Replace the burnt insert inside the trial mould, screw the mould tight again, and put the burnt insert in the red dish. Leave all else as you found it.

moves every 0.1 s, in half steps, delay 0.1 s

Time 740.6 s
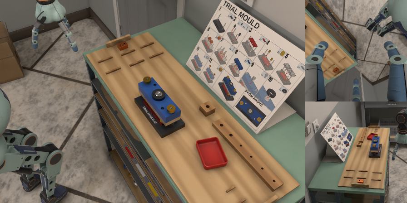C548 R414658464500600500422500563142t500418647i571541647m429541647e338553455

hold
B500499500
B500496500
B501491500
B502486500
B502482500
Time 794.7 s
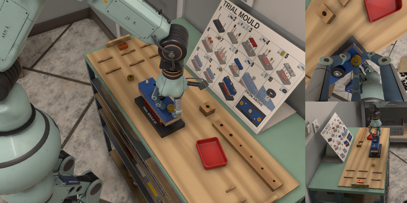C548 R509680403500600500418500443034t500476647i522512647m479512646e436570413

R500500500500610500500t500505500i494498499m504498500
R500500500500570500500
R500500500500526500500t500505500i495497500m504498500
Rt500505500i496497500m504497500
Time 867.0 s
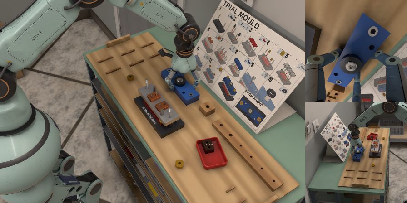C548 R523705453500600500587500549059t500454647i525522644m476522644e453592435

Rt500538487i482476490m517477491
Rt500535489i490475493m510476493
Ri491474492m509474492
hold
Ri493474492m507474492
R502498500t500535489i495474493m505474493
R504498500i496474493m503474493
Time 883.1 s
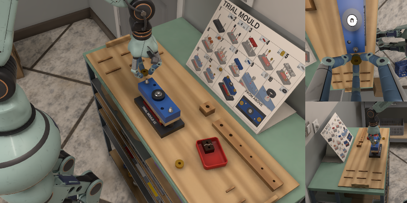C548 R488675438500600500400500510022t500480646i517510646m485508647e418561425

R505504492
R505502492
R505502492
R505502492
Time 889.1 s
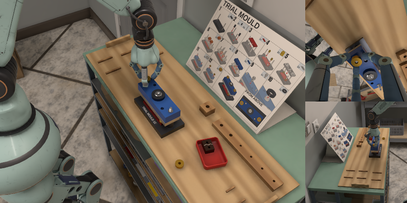C548 R489680436500600500592500462035t500475646i522513647m478513647e422563425

R500500500500382500500
R500500500498382500500
R500500500498380500500
R500500500500384500500
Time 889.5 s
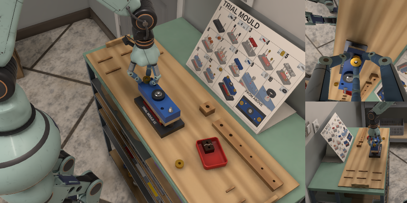C548 R489680436500600500588500548035t500475646i522513647m478513647e422563425

R500500498500382500500
R500500500500382500500
R500500500500380500500
R500500500500382500500
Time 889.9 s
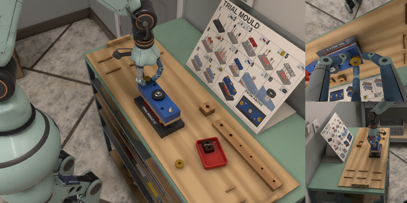C548 R489680436500600500517500598035t500475646i522513647m478513647e422563425

R500500500498382500500
R500500500498384500500
R500500500500382500500
R500500500500382500500
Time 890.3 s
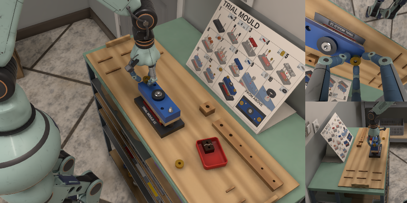C548 R489680436500600500434500576035t500475646i522513647m478513647e422563425

R500500500500382498500
R500500500500388498500t500504501i495497500m505497500
R500500500500432500500
R500500500500474500500t500505500i495497500m505497499
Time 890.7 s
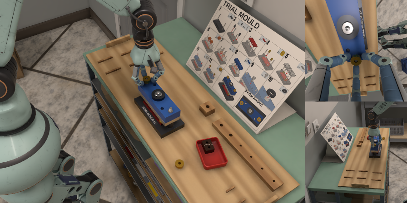C548 R489680436500600500401500512028t500478647i519511647m481511647e422563425

Rt500506499i495497499m506496499
R500500500500500500500t500502499i500499499
Rt500502499i498498499m501499499
Rt500505498i494496497m505497497
R500500500500508500500t500508497i490494496m507496496
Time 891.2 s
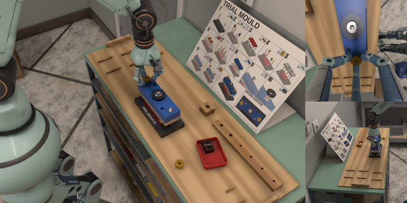C548 R489680436500600500400500510024t500479647i518511647m484509647e422563425

R500500500500550500500
R500500500500594500500
R500500500500614500500m507495496
R500500500500618500500t500508497i490494496m508494496
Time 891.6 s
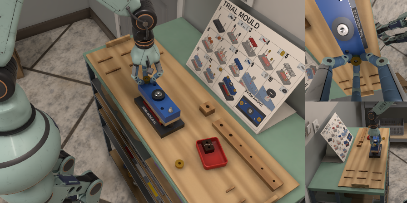C548 R489681436500600500410500544022t500480647i517510647m485510646e422563425

R500500500502618500500t500509496i489494495m509493495
R500500500502620500500t500510496m510493495
R500500500500620502500
R500500500500620502500i489493495
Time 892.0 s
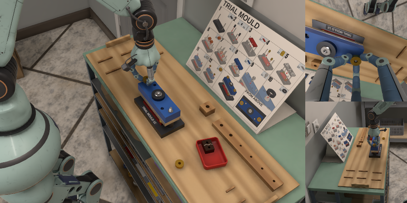C548 R490681436500600500489500599022t500480647i516510647m485509646e422563425

R500500500500620500500
R498498500500620500500
R498500500502620500500
R498500500502620500500
